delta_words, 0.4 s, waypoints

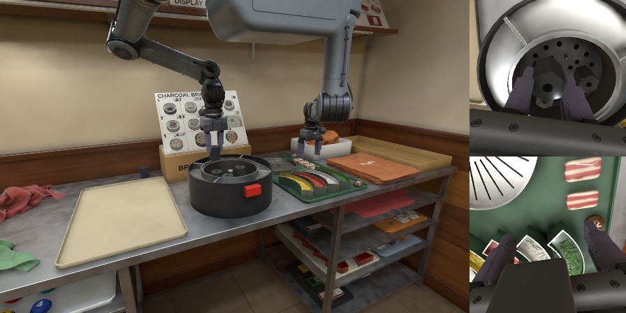R 355 345 1118, 0 100 0, 90 0 44, 94. L -82 253 912, 0 100 0, 91 0 42, 38. Base. Camera 448, 0 30 95, 100 1 0

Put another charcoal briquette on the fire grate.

R near 1 tipaway 0 L right 36 down 47 away 16 ccw 1 close 36 B500500500
